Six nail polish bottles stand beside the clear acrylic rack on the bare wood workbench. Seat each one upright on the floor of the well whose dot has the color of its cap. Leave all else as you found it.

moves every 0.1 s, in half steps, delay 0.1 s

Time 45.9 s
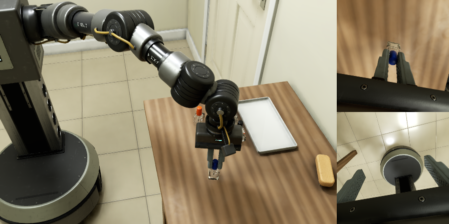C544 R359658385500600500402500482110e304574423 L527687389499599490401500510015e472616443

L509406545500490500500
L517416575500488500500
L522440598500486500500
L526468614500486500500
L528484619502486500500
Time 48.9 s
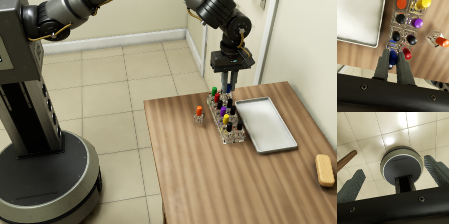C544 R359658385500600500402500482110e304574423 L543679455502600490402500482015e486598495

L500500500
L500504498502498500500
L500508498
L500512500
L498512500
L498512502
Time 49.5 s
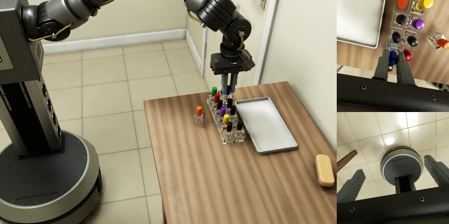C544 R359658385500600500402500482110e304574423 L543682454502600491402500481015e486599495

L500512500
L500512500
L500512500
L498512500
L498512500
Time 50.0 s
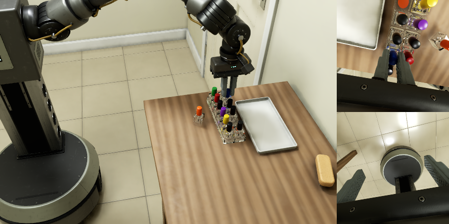C544 R359658385500600500402500482110e304574423 L543685454502600491402500481015e487600495

L498512500
L500512500
L500512500
L500512500
L498512500
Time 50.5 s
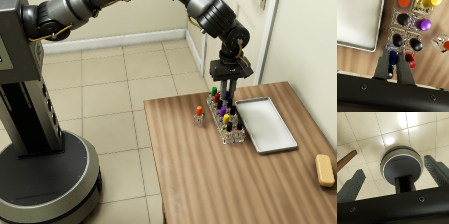C544 R359658385500600500402500482110e304574423 L543687454502600491402500481015e488602495

L498510500
hold
L500508500
L500508500500500502500
hold
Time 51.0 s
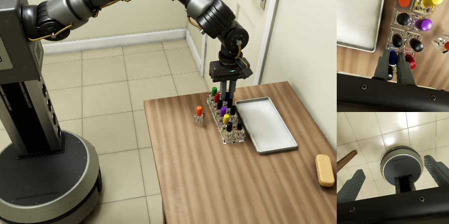C544 R359658385500600500402500482110e304574423 L543688454502600491402500481015e489602496

L500500500500500500500
hold
hold
hold
L500502500500500500510
L500502500500500500506
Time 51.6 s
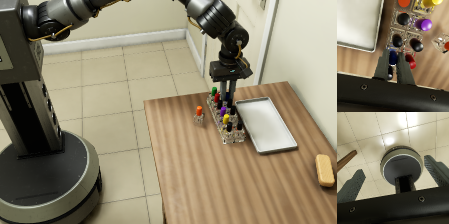C544 R359658385500600500402500482110e304574423 L543688454502600491402500481015e488602496

L500500500
L500484500
L500464500
L491450495500508500500
L481448490502522500513
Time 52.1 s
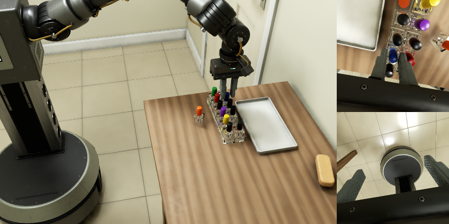C544 R359658385500600500402500482110e304574423 L543683454502600491402500482021e487600496

L468462482506532499500
L459478477506538499500
L452494472506540501500
L452502471506540501500
L452506472506540499500
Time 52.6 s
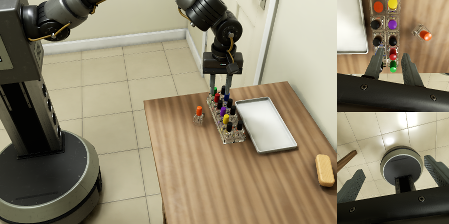C544 R359658385500600500402500482110e304574423 L535678449500600494400501509034e483594493

L452506470504540500500
L452506470504540500500
L454508471506538499500
L459508475504532500500
L468506482502522500500
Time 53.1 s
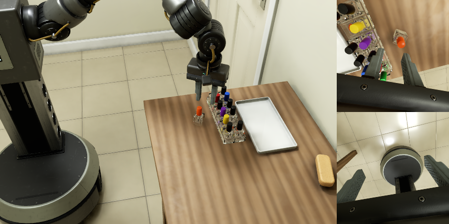C544 R359658385500600500402500482110e304574423 L524680442500600499408500540034e480589488

L480502488500512500500
hold
hold
hold
L500512500
L500524500500498500500
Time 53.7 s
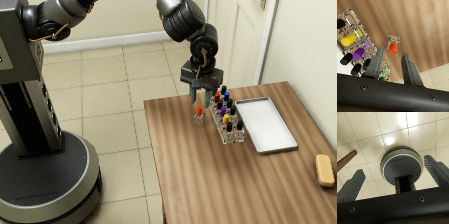C544 R359658385500600500402500482110e304574423 L520681440500600500412500547034e478588487

L500536500500496500500
L500538500
L498532500
L498522500
hold
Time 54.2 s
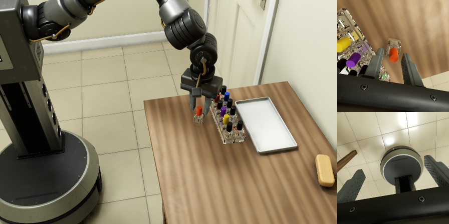C544 R359658385500600500402500482110e304574423 L520688440500600500411500545034e481593487

hold
hold
L500500500500500500466
hold
hold
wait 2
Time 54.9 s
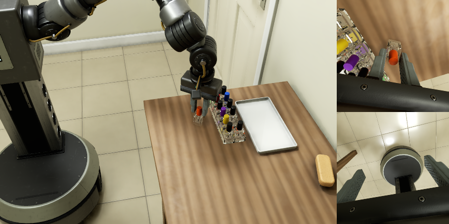C544 R359658385500600500402500482110e304574423 L520689440500600500411500545018e482593487

hold
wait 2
L500476500500494500500
L500452500500488500500
L506426499500476500500
L512418497502466500500
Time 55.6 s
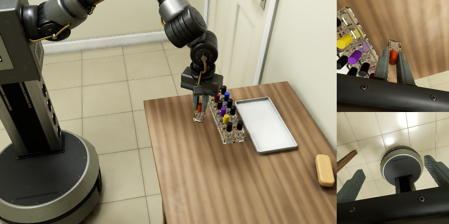C544 R360658385500600500402500482110e304574423 L521684440500600500409500541014e481591487

L531422490502458500500
L550434482500456500500
L570458476500456500500
L581478472500456500500
L585494472502456500500
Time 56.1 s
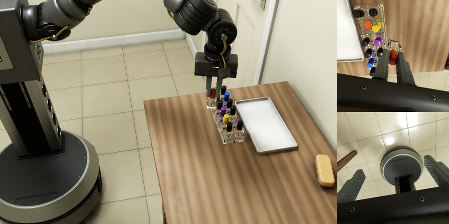C544 R359658385500600500402500482110e304574423 L531669437500600500400500508014e477589479

L583500472500458500500
L568502478500468498500
L551502486500480498500
L527500493
hold
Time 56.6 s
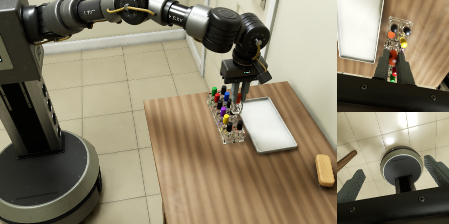C544 R359658385500600500402500482110e304574423 L547669431499600501402499481014e480609459

hold
hold
hold
L500514500500500498500
L500528500
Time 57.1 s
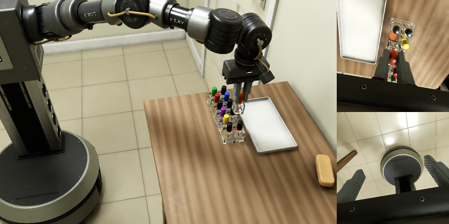C544 R359658385500600500402500482110e304574423 L548669431500600500402500481014e480609459

L498542500
L498546500
L500540500
L500526500
L500510500
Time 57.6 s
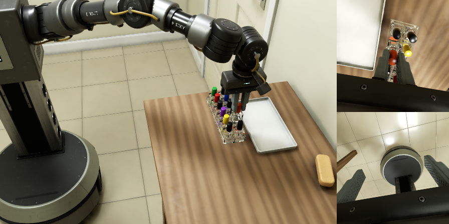C544 R359658385500600500402500482110e304574423 L548679431500600500402500481014e482611460

hold
hold
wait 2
L500502500
L498504500
L498508500
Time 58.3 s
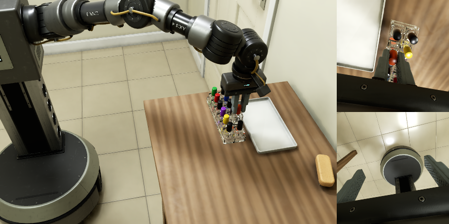C544 R359658385500600500402500482110e304574423 L548680431501600500402501481014e482612461

L500510500
L500512500
L500514500
L498512500
L498512500500500498500
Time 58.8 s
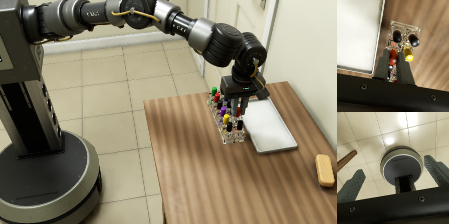C544 R359658385500600500402500482110e304574423 L548682431500600500402500481014e483612461

L500510500
L500512500
L500512500
L498512500
L498512500
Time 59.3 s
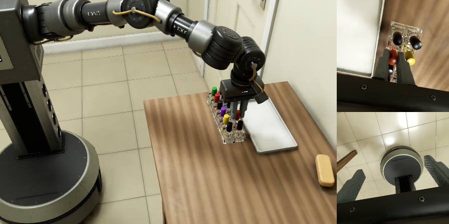C544 R359658385500600500402500482110e304574423 L547686431501600500402501481014e484613462

L500512500
L500512500
L500512500
L500510500
hold
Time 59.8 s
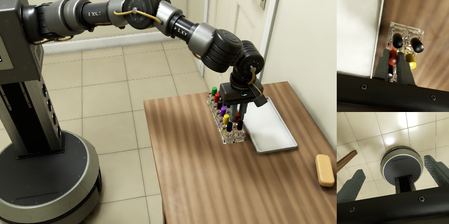C544 R359657385500600500402500482110e304574423 L547688431502600500402502481014e484614463

hold
hold
L502502500500500500500
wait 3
L500500500
hold
hold
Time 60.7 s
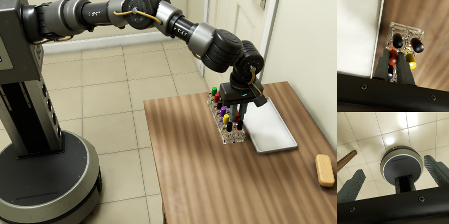C544 R359658385500600500402500482110e304574423 L547688431502600500402502481014e484614463

hold
L500500500500500500510
L500500500500500500506
hold
hold
hold
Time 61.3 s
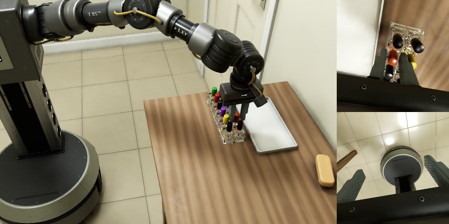C544 R359658385500600500402500482110e304574423 L548688431502600500402501481020e484614463

hold
L500496500
L500484500
L498464500500500500539
L496432500
L490408503
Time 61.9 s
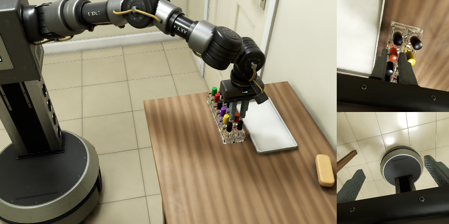C544 R359658385500600500402500482110e304574423 L548682431501600500402501481021e483611462

L475398507
L458402515
L440416521
L434430524
L442450523502500502500
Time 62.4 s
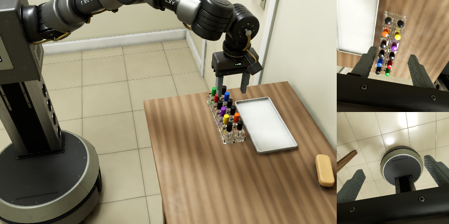C544 R359658385500600500402500482110e304574423 L539662434502600500402502481059e477598465

L459466515
L479486509
hold
L498500500
hold
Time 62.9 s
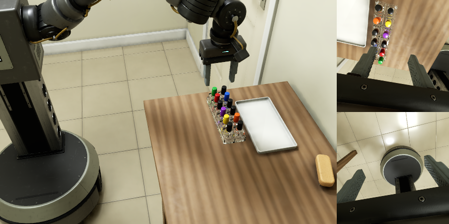C544 R359658385500600500402500482110e304574423 L532657437501600500402501481059e474588472

hold
hold
hold
hold
hold
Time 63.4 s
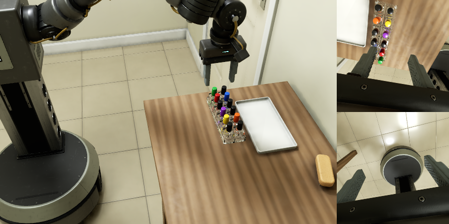C544 R359658385500600500402500482110e304574423 L532656437501600501402501481059e473588472

hold
hold
hold
hold
hold
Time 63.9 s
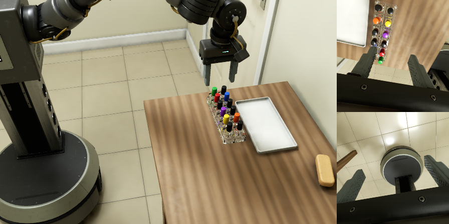C544 R359658385500600500402500482110e304574423 L532656437501600501402501481059e473588472

done
